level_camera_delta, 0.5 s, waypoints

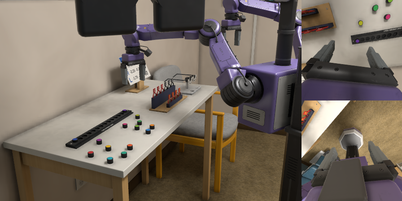R 404 215 1644, 0 100 0, 83 0 56, 94. L -85 341 1424, 0 100 0, -73 0 -68, 94. Base. Camera 1309, -1 30 95, 100 2 0

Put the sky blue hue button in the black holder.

R500499500500500500500 L501501496500502500492 B500500500
